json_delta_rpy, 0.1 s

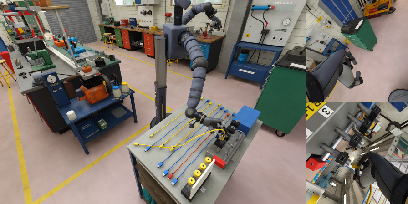R 13 -922 202, 3 -99 -12, 100 4 -6, 0, tips 19 42 104, 18 63 106, 6 45 63, -10 43 55, -22 42 50. L 411 -22 546, 0 0 -100, -100 0 0, 13, tips 17 -27 106, 17 -67 107, 6 -43 74, -10 -40 66, -21 -39 60. Base. Camera -421 -1331 807, 13 80 -59, 98 -19 -4

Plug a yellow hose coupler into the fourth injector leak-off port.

{"right": {"position": {"x": 0.5, "y": 0.1, "z": -1.3}, "rotation": {"roll": 0.4, "pitch": -0.1, "yaw": 0.2}}}
